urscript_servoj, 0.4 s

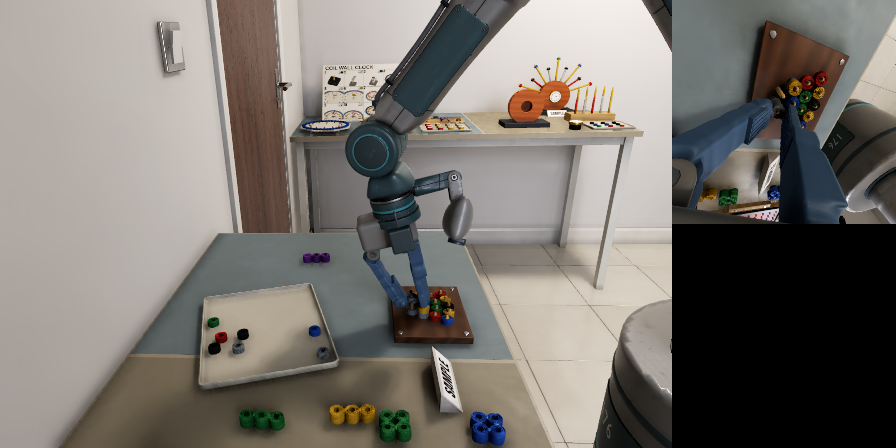R joints 13 27 116 -6 51 -106, 434 -110 45, -25 -2 -97, -96 -12 26, 16. Torso joints 72. Base. Camera 426 544 432, 19 -91 -38, -98 -19 -3
servoj([0.2199, 0.4708, 2.0260, -0.1022, 0.8912, -1.8416])
rq_move(208)
set_torso([0.072])
set_base([0.000, 0.000, 0.0000])

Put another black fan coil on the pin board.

servoj([0.2218, 0.4614, 2.0308, -0.1000, 0.8888, -1.8451])
rq_move(180)
